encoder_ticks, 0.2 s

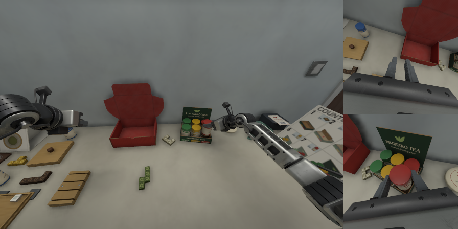R joints 32 41 -25 81 -118 48 -18, 620 -297 935, 71 33 -62, 43 -90 0, 55. L joints 60 68 -55 118 -129 71 49, 522 301 1075, 70 1 -71, 1 -100 0, 22. Torso joints 468. Base. Camera 128 -11 1359, 82 -11 -56, -13 -99 0
2417,2519,1759,2965,702,2591,1848,55,2733,2817,1427,3394,578,2857,2607,22,468,0,0,2048

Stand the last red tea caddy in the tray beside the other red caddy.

2407,2509,1754,2944,705,2568,1829,50,2733,2817,1427,3394,578,2857,2607,22,468,0,0,2048
